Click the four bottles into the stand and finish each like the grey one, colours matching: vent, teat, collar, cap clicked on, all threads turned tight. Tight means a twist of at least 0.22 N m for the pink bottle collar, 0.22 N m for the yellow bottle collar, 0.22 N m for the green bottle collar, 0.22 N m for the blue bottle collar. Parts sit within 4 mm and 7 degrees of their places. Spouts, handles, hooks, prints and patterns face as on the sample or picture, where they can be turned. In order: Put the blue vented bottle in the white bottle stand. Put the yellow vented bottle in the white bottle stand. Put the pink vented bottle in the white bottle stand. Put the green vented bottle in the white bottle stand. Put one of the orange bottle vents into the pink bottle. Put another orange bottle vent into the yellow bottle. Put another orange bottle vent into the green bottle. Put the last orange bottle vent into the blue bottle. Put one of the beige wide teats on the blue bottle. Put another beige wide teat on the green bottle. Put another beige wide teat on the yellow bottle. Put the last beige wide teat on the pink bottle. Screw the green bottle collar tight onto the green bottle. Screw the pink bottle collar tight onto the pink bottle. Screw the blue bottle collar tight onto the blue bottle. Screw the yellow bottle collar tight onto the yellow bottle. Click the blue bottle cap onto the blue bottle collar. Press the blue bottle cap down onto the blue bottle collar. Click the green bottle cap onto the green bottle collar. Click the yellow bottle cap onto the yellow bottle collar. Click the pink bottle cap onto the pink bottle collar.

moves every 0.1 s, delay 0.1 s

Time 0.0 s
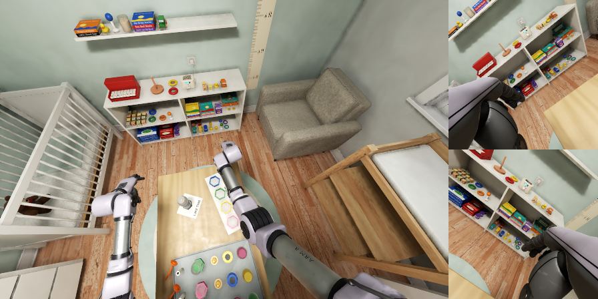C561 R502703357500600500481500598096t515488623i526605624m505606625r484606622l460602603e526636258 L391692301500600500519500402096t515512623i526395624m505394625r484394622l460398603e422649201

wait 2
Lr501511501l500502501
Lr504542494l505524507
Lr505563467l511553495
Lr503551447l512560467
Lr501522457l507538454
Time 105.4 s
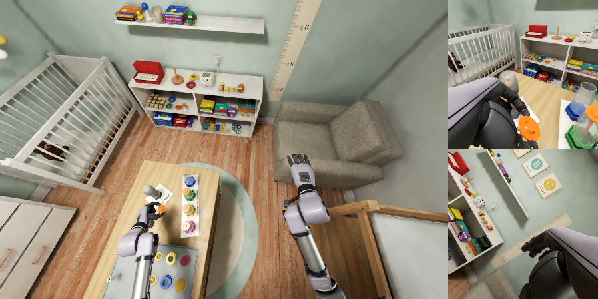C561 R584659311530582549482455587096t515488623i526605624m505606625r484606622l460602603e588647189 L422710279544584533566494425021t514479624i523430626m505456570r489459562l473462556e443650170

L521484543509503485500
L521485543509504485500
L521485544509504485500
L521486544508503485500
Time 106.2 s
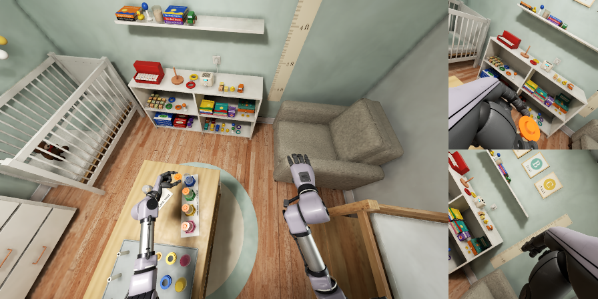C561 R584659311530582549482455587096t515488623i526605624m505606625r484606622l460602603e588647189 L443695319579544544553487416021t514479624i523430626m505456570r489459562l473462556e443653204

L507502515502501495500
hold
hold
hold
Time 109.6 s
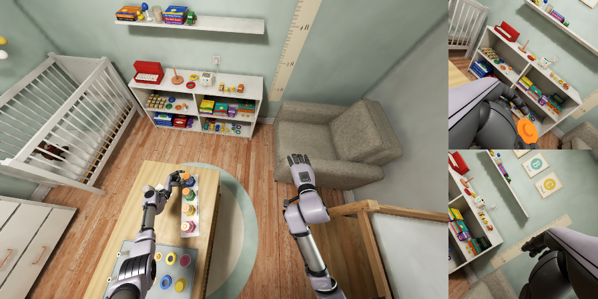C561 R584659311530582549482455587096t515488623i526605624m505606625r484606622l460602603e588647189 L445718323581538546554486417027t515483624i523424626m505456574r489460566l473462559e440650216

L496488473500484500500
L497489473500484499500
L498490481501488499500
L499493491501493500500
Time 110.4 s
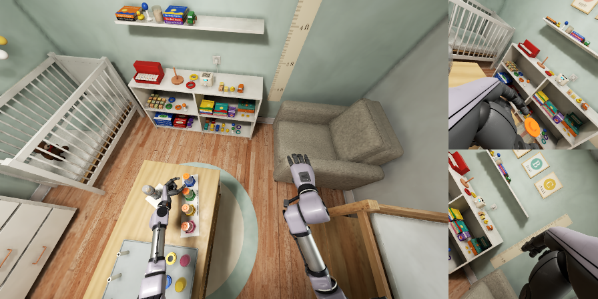C561 R584659311530582549482455587096t515488623i526605624m505606625r484606622l460602603e588647189 L443711312568538563572486432027t515483624i523424626m505456574r489460566l473462559e450654195

Lt500503501i500496501m500500505
Lt499512501i501486501m500496522
Lt500522500i502477500m500475542
Lt500525498i502477498m500451543
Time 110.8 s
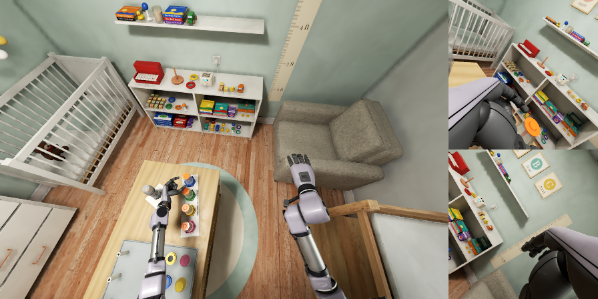C561 R584659311530582549482455587096t515488623i526605624m505606625r484606622l460602603e588647189 L443712312568538563572486432039t515490626i524415627m505456589r489460566l473462559e450654195

Lt500518497i502484497m500451528
Lt500509498m500464508
Lm500480501
hold
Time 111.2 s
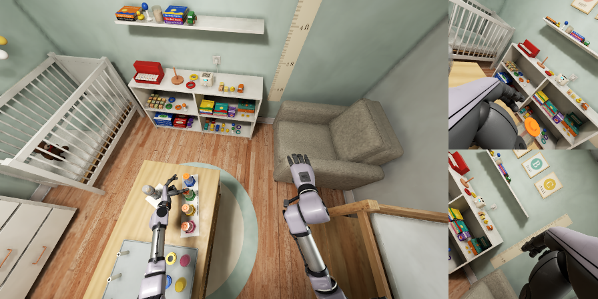C561 R584659311530582548482455587096t515488623i526605624m505606625r484606622l460602603e588647189 L443712312568538563572486432096t515512623i526394624m505402625r489460566l473462559e449654195

hold
L497501487498500499500t500498501i500502501m500502500
L493502471496500497500t500495501i499505501m500506499
L490504456491499494500t500492501i499508501m500509500
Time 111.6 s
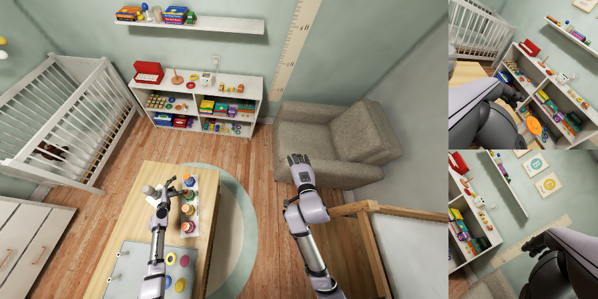C561 R584659311530582549482455587096t515488623i526605624m505606625r484606622l460602603e588647189 L442712309568538563571484432096t515511623i526395625m505396626r489460566l473462559e449654193

L488504451486499492500t500490501i499509500m500511500
L489504450484498491500t500489501i499510500m500511500
L488504449484498492500t500491500i499510500m500511500
L488504449483497492500i499510500m500511500
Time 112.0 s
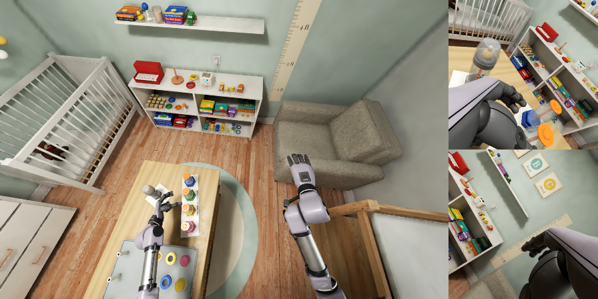C561 R584659311530582548482455587096t515488623i526605624m505606625r484606622l460602603e588647189 L436714284572543555570460440071t515497626i524410625m505411625r489460566l473462559e445651172

L488503451483496493500t500498498i499510500m500511500
L489503452484495494500t500496500i499511500m500505500
L489504450483495494500t500492500i500505500m500505500
L490504452483494495500t500490500i500504500m500504500
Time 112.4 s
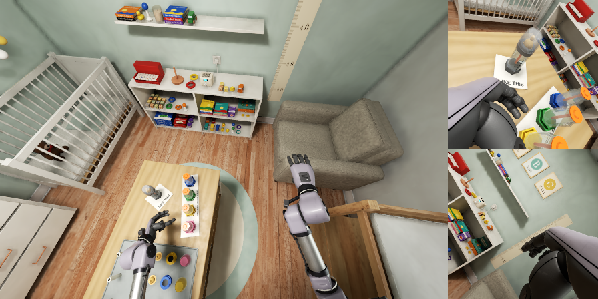C561 R584659311530582548482455587096t515488623i526605624m505606625r484606622l460602603e588647189 L431716263572550548569441458056t515492625i523422626m505420625r489460566l473462559e439645157

L490504453483493496500t500499500m500501500
L490505453483493497500t500498500i500504500m500503500r500500498l500500499
L489504454484493498500t500498500i500501500m500501500r500499500l500500501
L490504454484492499500t500495500m500501500r500500501l500500501
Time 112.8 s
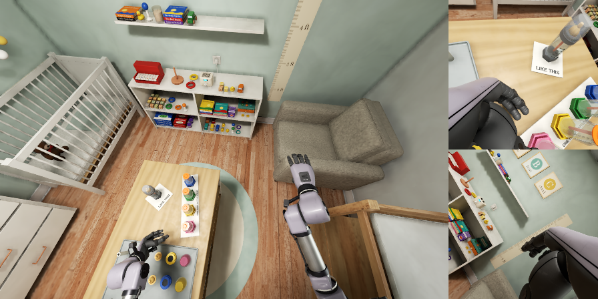C561 R584659311530582548482455587096t515488623i526605624m505606625r484606622l460602603e588647189 L426718243570558543569430482048t515487624i523424626m505424625r489460565l473462559e433637146

L490505453483491499500t500499500r500500501
L491505454484491500500t500497500i500502500m500501500r500500499l500500498
L491504455484491501500i500500499m500499500r500499500l500500499
L491504454484490503500i500499500r500500501
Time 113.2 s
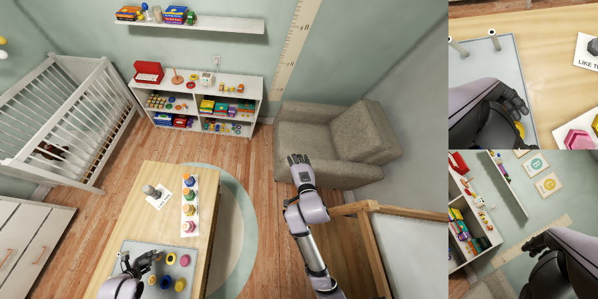C561 R584659311530582548482455587096t515488623i526605624m505606625r484606622l460602603e588647189 L422720222564568536570429509044t515484624i523425625m505424625r489460565l473462559e429628137

L490504454485490504500i500499500m500499500r500500501l500500501
L491505454485490504500
L491506455486490505500
L491506455486490507500
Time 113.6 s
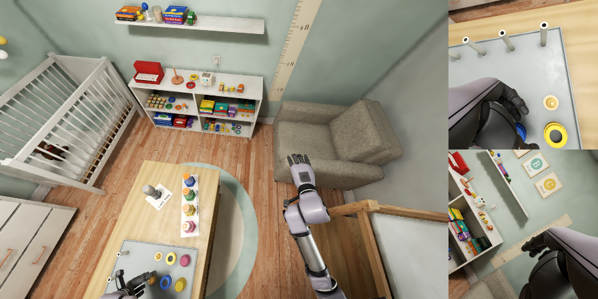C561 R584659311530582548482455587096t515488623i526605624m505606625r484606622l460602603e588647189 L418722205555578530571437531044t515483624i523424625m505423625r489460566l473462560e428623133

L491506454486490508500
L492506455487490508500
L492507454487490509500
L492508453487490511500
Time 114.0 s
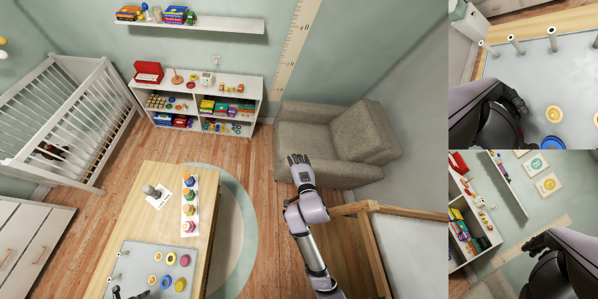C561 R584659311530582548482455587096t515488623i526605624m505606625r484606622l460602603e588647189 L413725185542588522571453553044t515483624i523424625m505423625r489460566l473462560e431619128

L492509454488490512500
L492510455490490513500
L492511455490491513500
L492513455491492514500
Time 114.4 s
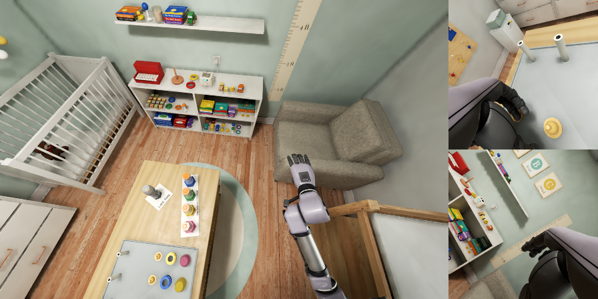C561 R584659311530582548482455587096t515488623i526605624m505606625r484606622l460602603e588647189 L408730162520597509568479571044t515483624i523424625m505423625r489460566l473462560e440618125

L493515458492493515500
L495518466493494513500
L497517479495495510500
L498511491
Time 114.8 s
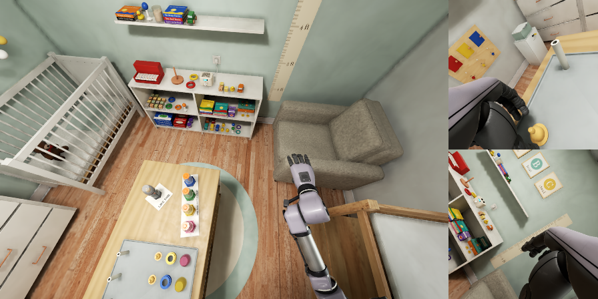C561 R584659311530582548482455587096t515488623i526605624m505606625r484606622l460602603e588647189 L405736148503600501564497577044t515483624i523424625m505423625r489460566l473462560e446621126

L500504497499499502500
hold
hold
L501511499t500498500i500502500m500502500
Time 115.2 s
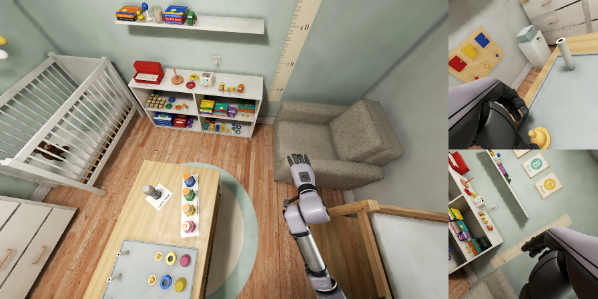C561 R584659311530582549482455587096t515488623i526605624m505606625r484606622l460602603e588647189 L405738147500600500562500578044t515483624i523424625m505423625r489460566l473462560e448624128

L502522498t500495500i500505500m500505500
L502523500m500505500
L500518500t500495500i500505500m500505500
L499511500t500496500i500505500m500505500
